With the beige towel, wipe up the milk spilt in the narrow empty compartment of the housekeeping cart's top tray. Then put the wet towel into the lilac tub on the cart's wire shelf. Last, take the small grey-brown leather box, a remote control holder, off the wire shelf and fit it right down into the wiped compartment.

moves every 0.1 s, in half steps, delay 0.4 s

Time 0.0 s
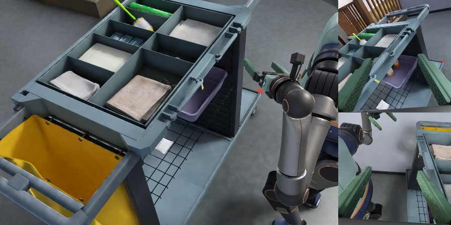C548 R587651526456538418413505549080e637693590 L551663441481527594594532510080e564716367

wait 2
L497498500501500498500
L492498501502500497500
L488498503502498494500e489500505
L482496504502498494500e481498509
L475494507503498492500e481496509
L471494509504498488500e481496509
L466494512503496485500e477496511
L462494514503494485500e476494512
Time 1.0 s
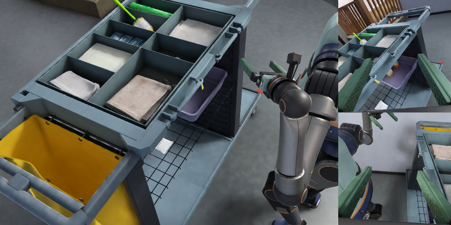C548 R587651526456538418413505549080e637693590 L549662441481527595595528511080e564716367

L457496518503494485500e474494515
L453498520503494482500e471494516
L448500524501492481500e471490516
L445502527500492480500e470486518
L443504530498490479500e467486518
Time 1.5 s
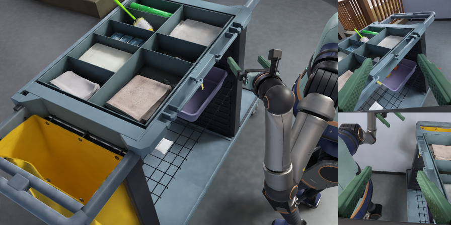C548 R587651526456538418413505549080e637693590 L540661444482526595598516515080e558714370

L441510533497488480500e469486519
L437514535495486479500e470484518
L436518537493484480500e468478516
L436522537490482480500e468476516
L434524536489480482500e471476516
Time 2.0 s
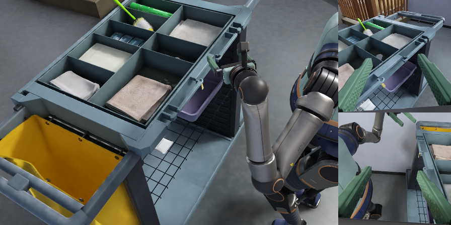C548 R587651526456538418413505549080e637693590 L525661452480529593598498522080e549711374

L432528535489478485500e474476515
L433532530488476486500e477476515
L435536524485476487500e478474513
L436536520485476489500e480470510
L437538515486474492500e483472510
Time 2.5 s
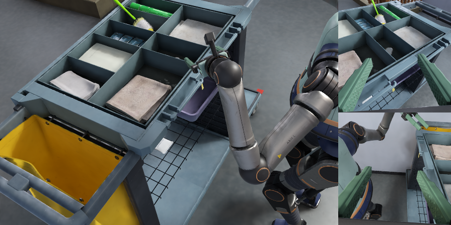C548 R587651526456538418413505549080e637693590 L509666461474540588592483535080e541705379

L437538508485472494500e484472508
L437536501484472495500e485472507
L440532493484474498500e488474506
L444530489486474499500e492474501
L449528485486474502500e492478504
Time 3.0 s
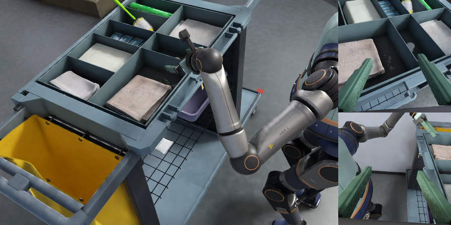C548 R587651526456538418413505549080e637693590 L489677468460556572578480559080e535697382

L453526483488476503500e494478501
L457522481489480502500e496478499
L459518478489482502500e495484504
L465514480489482505500e496486502
L471512481492484504500e497486500
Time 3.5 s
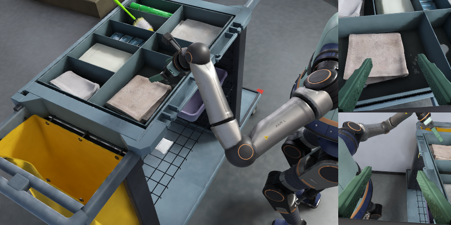C548 R587651526456538418413505549080e637693590 L475685466446565554562487577080e531690384

L476508482495488504500e500490497
L482506484495492504500e499492502
L488504489496494502500e499496502
L494502495e499498502
L497500498500498500500e499500502
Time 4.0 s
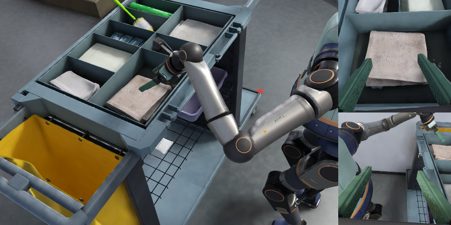C548 R587651526456538418413505549080e637693590 L464690460436568536547497588080e530686384

L500500500e499498502
Le500500500
hold
L499504502
L491518508498500499500
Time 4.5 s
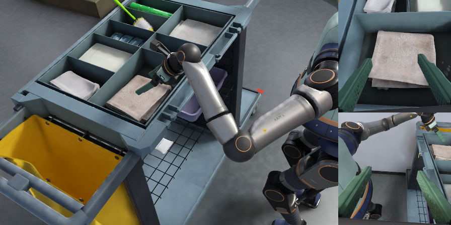C548 R587651526456538418413505549080e637693590 L462690458434568532543500590080e530685384

L483534517498500496500
L474552528496502492500
L468564534494502491500
L465568534496500492500
L468566531496500495500
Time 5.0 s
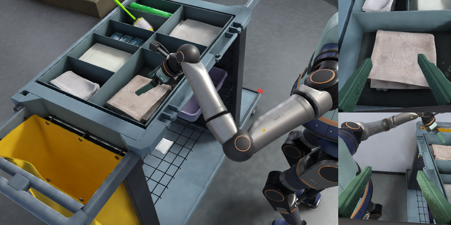C548 R588651526456538418413505549080e637693590 L460693460435569531543500590080e530685385

L477554521498502496500
L485542514
L490534507498500499500
L494528505
L496516502
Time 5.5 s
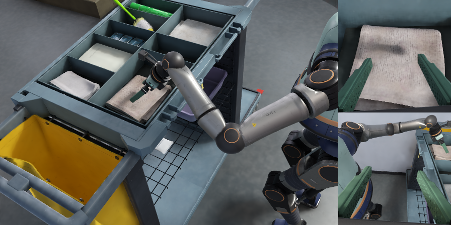C548 R587651526456538418413505549080e637693590 L452710468440575529544500590080e526690395

hold
hold
hold
L498510499500500500490
L498510499500500500490
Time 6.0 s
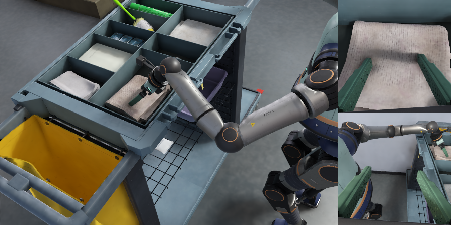C548 R588651526456538418413505549080e637693590 L450716470441575529544500590080e526693398

L498508499498500499490
L501508498498500499490
L501508498498500499490
L500508497500498497490
L498508499500498497490
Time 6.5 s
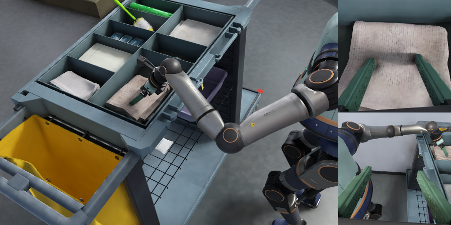C548 R588651526456538418413505549080e637693590 L450716470440574530545500590070e526693397

L498508499498500499490
L500508497498500499490
L501508498498500499490
L501508498498500499490
L500510497498500499490
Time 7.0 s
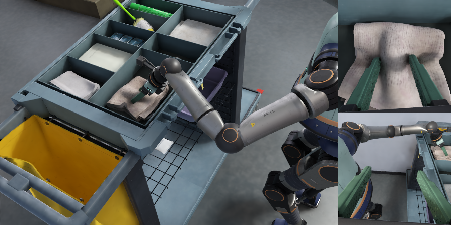C548 R588651526456538418413505549080e637693590 L450716470440575530544500590046e526693397

L500510497500500497490
L501508498498500496490
L501508498497500498490
L498510499498500499490
L500496497500500500490
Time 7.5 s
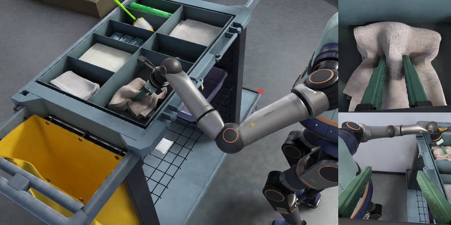C548 R588651526456538418413505549080e637693590 L450716470440574530544500590025e526693397

L502474497500500500490
L502444497502498501491
L505416496502498504491
L507400498504500505500
L507396498504500505500
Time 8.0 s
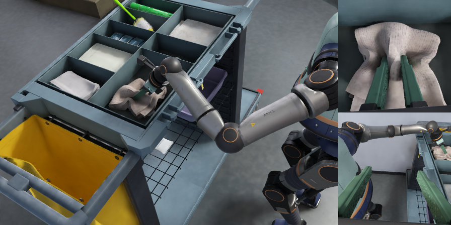C548 R588651526456538418413505549080e637693590 L450715470440575529545500589018e526693397

L507396498504500505500
L509398502501500506500
L520410520500500503500
L535428543498502499500
L547454564496502495500
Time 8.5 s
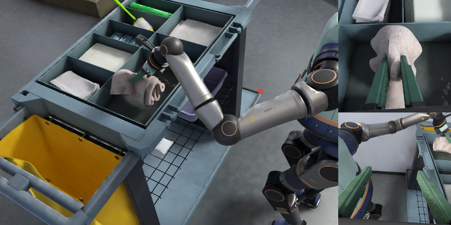C548 R587651526456538418413505549080e637693590 L451694469438572531544500590018e524686399

L554480579496504492500
L557502584495504489500
L556508583494504488500
L557510584494506488500
L559508585494506488500
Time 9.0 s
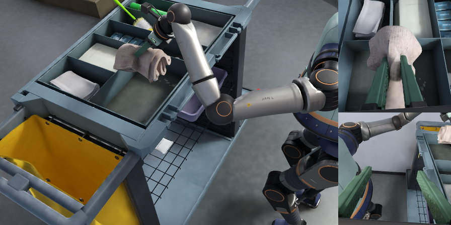C548 R587651526456538418413505549080e637693590 L460672479438572531546501589018e521675409

L556510583494504488500
L552508581495504489500
L546508566496504492500
L537504552498504493500
L520502530498504496500
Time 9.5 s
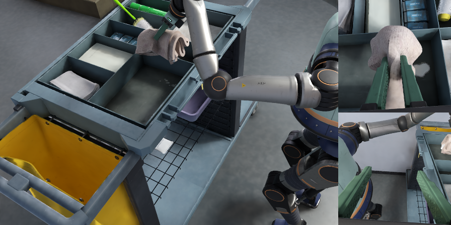C548 R587651526456538418413505549080e637693590 L476674503448581529550501587018e520670428

L509502512
L502500501
hold
hold
hold
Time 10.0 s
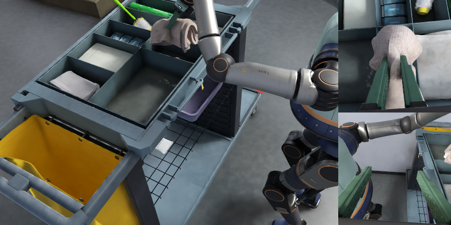C548 R587651526456538418413505549080e637693590 L485676516454585527552501585018e523667443

hold
hold
L500500500
hold
hold
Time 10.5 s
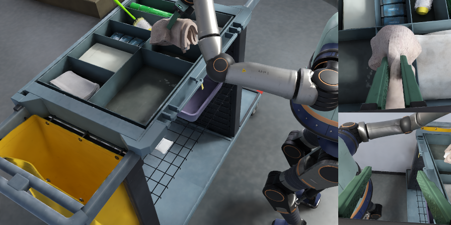C548 R587651526456538418413505549080e637693590 L485676516454585527552500585018e523667443

hold
hold
hold
hold
L500528500500500497500
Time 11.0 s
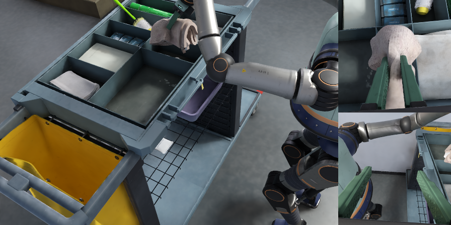C548 R587651526456538418413505549080e637693590 L485676516454585527552500585018e523667443

L499556502498500496500
L498578503496502495500
L499586502496502492500
L502592501496500492500
L500586503496500492500
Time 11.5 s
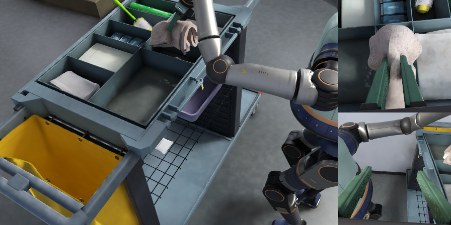C548 R588651526456538418413505549080e637693590 L485678516455585527552500586018e523668443

L500572503496502495500
L503556502498502496500
L505548504498500496500
L508544503496500495500
L520534500494502491500
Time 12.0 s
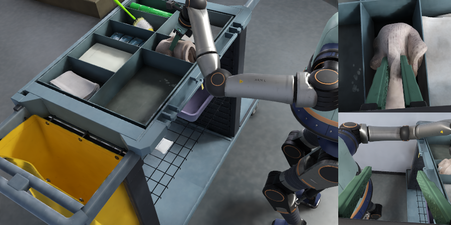C548 R587651526456538418413505549080e637693590 L485703517461589523552500586018e522680440

L534522498494502488500
L542512496492500487500
L542506501492500487500
L512504511498500496500
L479504522507502508500
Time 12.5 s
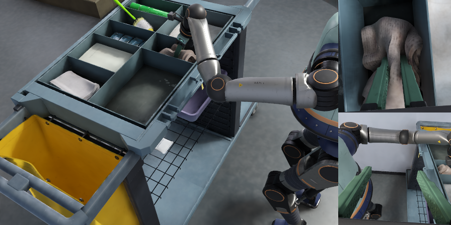C548 R587651526456538418413505549080e637693590 L487713518465591521552500585018e523685440

L461504529511502515500
L455504531513502517500
L455502534513502517500
L455502527511502518500
L455502507509502514500
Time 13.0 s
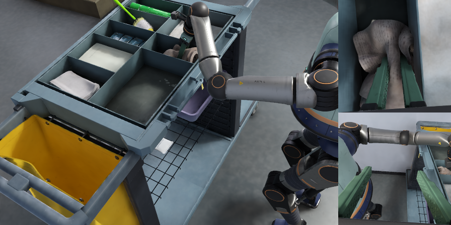C548 R588651526456538418413505549080e637693590 L490714519466592520552501585018e523685443

L460502483507502508500
L480504466500500500500
L504504458496500492500
L524502461491500486500
L536502467489500482500
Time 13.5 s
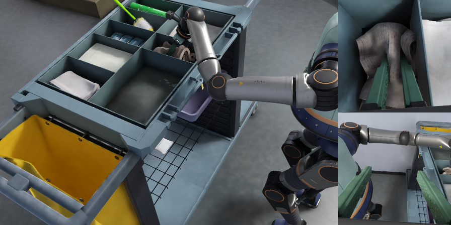C548 R588651526456538418413505549080e637693590 L480714524455585527552501585018e523686442

L543502472487500481500
L543502472489500482500
L545502476489500482500
L547502487490500483500
L539500514493500490500
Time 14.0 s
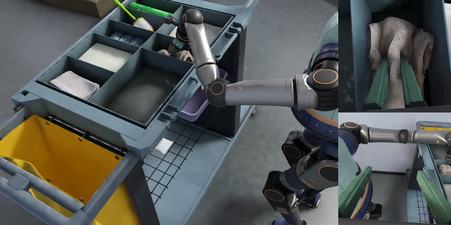C548 R587651526456538418413505549080e637693590 L483715515463590523552500585018e522686436

L527502537498500499500e509500542
L500502544505500506500e509504532
L473500537509500514500
L459500532513502517500
L456500532514502518500
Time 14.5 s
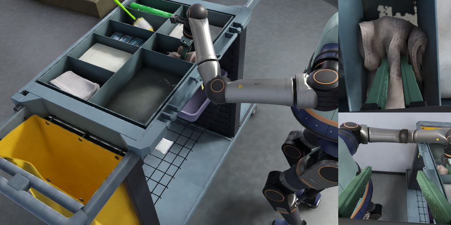C548 R587651526456538418413505549080e637693590 L494715513474595515552501585018e522685438

L456500532513502519500
L456500530511502518500
L457500515511502515500
L458500496509502512500
L473502473505502504500
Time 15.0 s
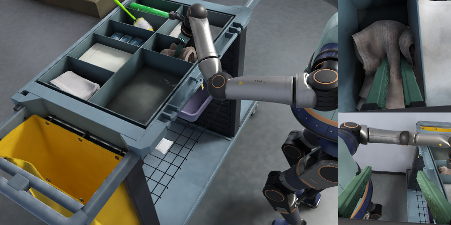C548 R587651526456538418413505549080e637693590 L488715521464591521552500586018e524686443

L494502458498500496500
L515502459491500488500
L534502468489500482500
L543500472489500482500
L543500472489500482500
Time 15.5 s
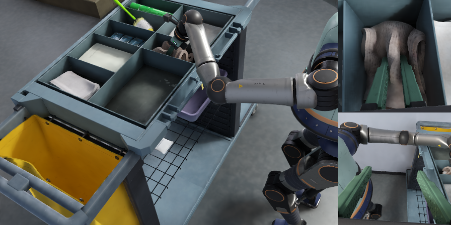C548 R587651526456538418413505549080e637693590 L477715521455585528552500585018e523687440

L543500475489500482500
L537500483491500486500
L510502507497500498500
L485498531506500509500
L476480537509500514500
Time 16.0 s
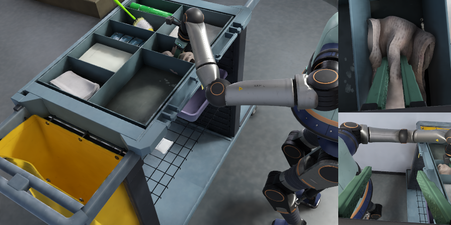C548 R587651526456538418413505549080e637693590 L487715512468593520552500585018e522686436

L479456529511500515500
L488424513509500514500
L496398502508500513500
L501386498506500512500
L505388496507502510500
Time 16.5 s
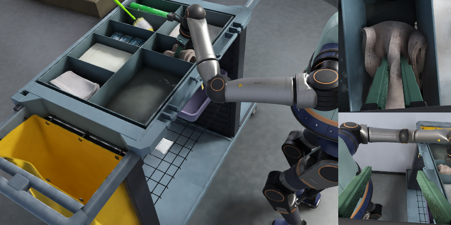C548 R587651526456538418413505549080e637693590 L487713516466592520552500585018e522685439

L521396488509508512500
L544416478509516512500e494466468
L571450468508526509500e490478436
L593486461508536506500e489496420
L601508460506538505500
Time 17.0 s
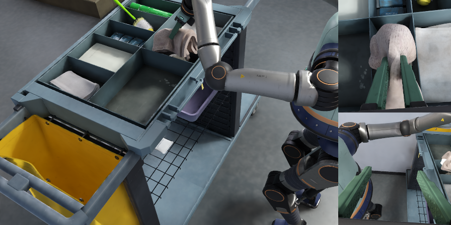C548 R587651526456538418413505549080e637693590 L486687517456585527552500585018e522672440

L603512461506540502500
L607514459506540502500
L607512459505540504500
L606512461505540504500
L597510462506536502500
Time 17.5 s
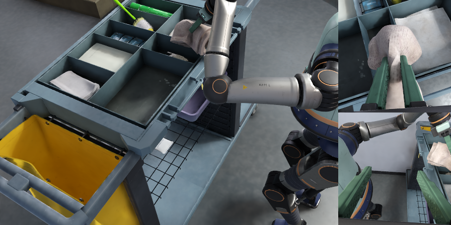C548 R587651526456538418413505549080e637693590 L509676507458578547574499567018e520669424

L577508470506530502500
L554508480503522502500
L532504491500512500500
hold
hold
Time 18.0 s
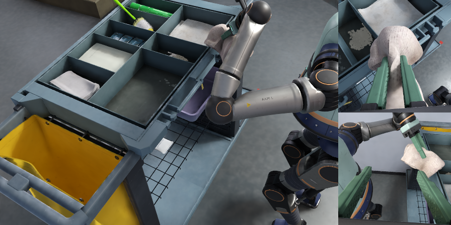C548 R587651526457538418413505549080e637693590 L536679496473573563592500540017e520675410

hold
L500500500500504500500
hold
hold
hold
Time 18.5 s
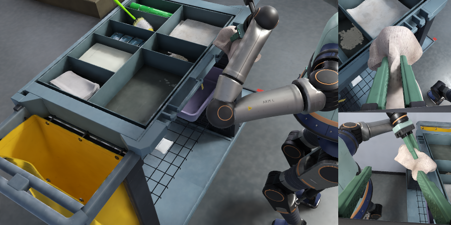C548 R587651526456538418413505549080e637693590 L541679494477572565594500533017e521676407

hold
hold
hold
hold
hold
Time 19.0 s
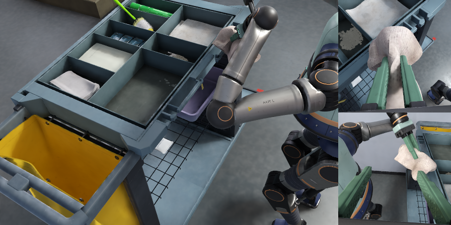C548 R587651526456538418413505549080e637693590 L541679494477572565595501532017e521677407

hold
hold
hold
hold
hold
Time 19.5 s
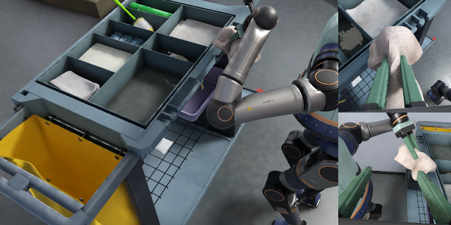C548 R587651526456538418413505549080e637693590 L541679494477572565595501532017e521677407

hold
hold
hold
hold
hold
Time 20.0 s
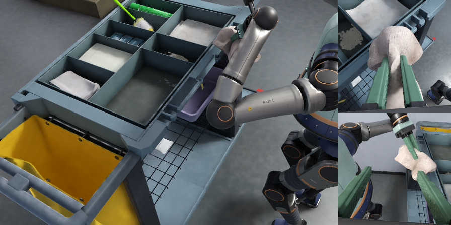C548 R587651526456538418413505549080e637693590 L541679494477572565595501532017e521677407

R500502500 L500502500
R500508500e500508500 L500508500e501508498
R500520500e500520500 L500520500e501520498
R500532500e500532500 L500530500e500532500
R500540500e500540500 L500540500e500542500
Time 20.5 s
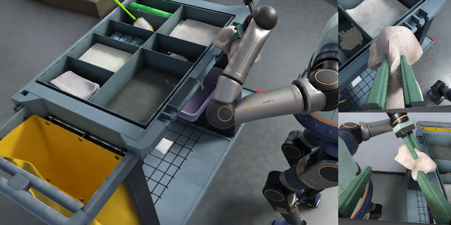C548 R587651526456538418413505549080e637693590 L541679494477572565595501532017e521677407

R500548500e503548500 L502548501e500546497
R500554500e506552499 L502554501e501550496
R500550500e503548500 L500550500e500548497
R500546500e500546500 L500546500e501546498
R500544500e498544499 L500544500e500544500
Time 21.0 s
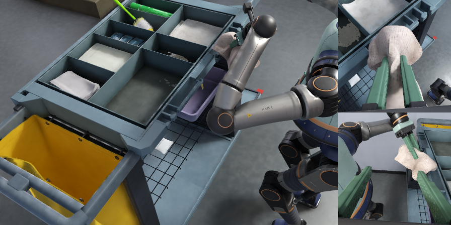C548 R587658526456538418413506549080e638700590 L541686494477572565595500532017e521683407

R500540500e498540499 L500540500e500540500
R500536500e500536500 L500536500e500538500
R500538500e502538501 L500538500e500538500
R500542500e500540500 L500542500e500542500
R500540500e500540500 L500540500e500542500
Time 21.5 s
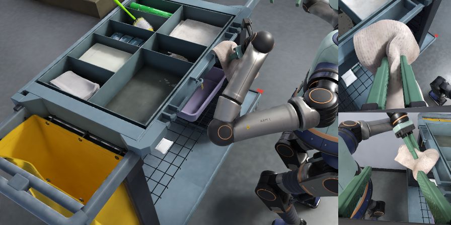C548 R587672526456538418413505549080e638713590 L541701494477572565595501532017e521696406

R500536500e497538500 L501536498e500538500
R500538500e499540502 L503538500e500540500
R500544500e500544500 L502544501e500544500
R500544500e500544500 L500544500e500544500
R500542500e500542500 L500542500e500542500
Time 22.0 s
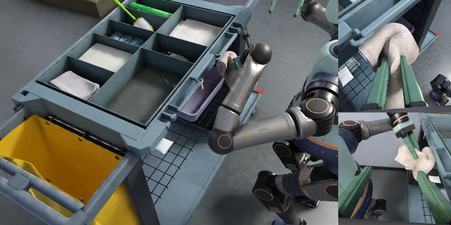C548 R587683526456538418413505549080e638724590 L541711494477572565595501532017e521707406

R500538500e497538500 L500538500e500540500
R500528500e494530501 L500528500e499534504
R500518500e494518501 L500516500e499520504
hold
hold
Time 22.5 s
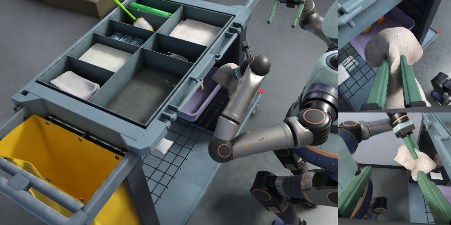C548 R587693526456538418413505549080e638735590 L541722494477572565595501532017e521718406

hold
hold
hold
hold
L496520512504502501500
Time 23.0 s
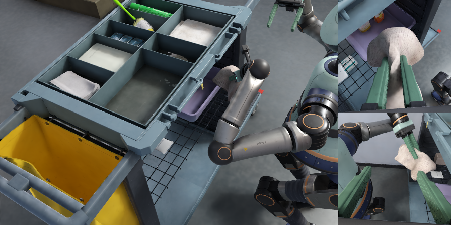C548 R587697526457538418413505549080e637740590 L541726494477572565595501532017e521723407

L488542526506502502500
R500500500 L480562540510504503500
L479572549512506504500
L477580552514506505500
L475582554514506505500
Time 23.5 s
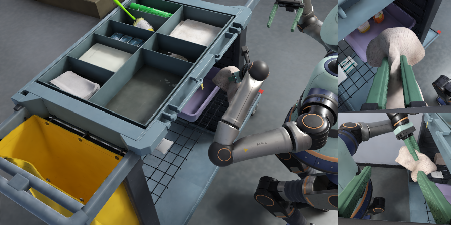C548 R587697526456538418413505549080e637740590 L540729496477571566595500532017e521724407

L471580553515504503500
L466578557516504505500
L457566562520502507500
L444552566524498508500
L431532566527494510500e517544517
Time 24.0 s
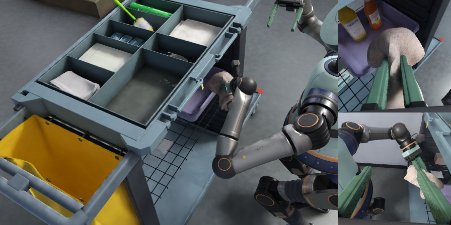C548 R587697526456538418413505549080e637740591 L534749510478563575596500529017e524741405

L423514565529490511500e514538525
L421506564527488510500e514536535
L423508560521488508500e514534545
L435522554512490504500e512528551
L449538549504490501500e511522553
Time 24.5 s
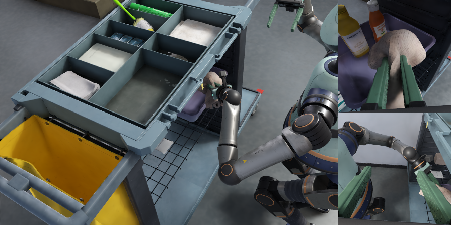C548 R587697526456538418413505549080e637740591 L521762525473547584595500530017e529755407

L461550543497490498500e508514553
L473556537491492496500e505508551
L477558535486492495500e505504551
L479558532486492495500e508502550
L484550528489494495500e508500543
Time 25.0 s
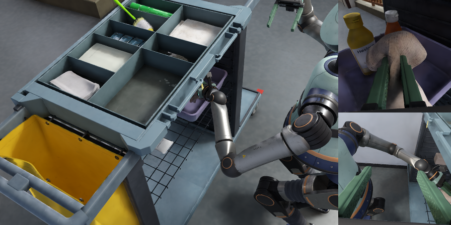C548 R587697526456538418413505549080e637740590 L502770542463533587592499540017e532763419

L487538521492496497500e505500534
L493522512
L498506503498498499500
hold
L498498499
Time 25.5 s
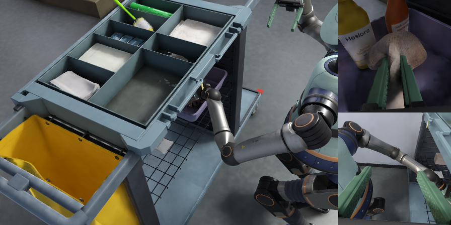C548 R587697526456538418413506549080e638740590 L497784551460544580590500545017e534764432

L500500500500498500500
hold
L500500500
L500500500500498500500
hold
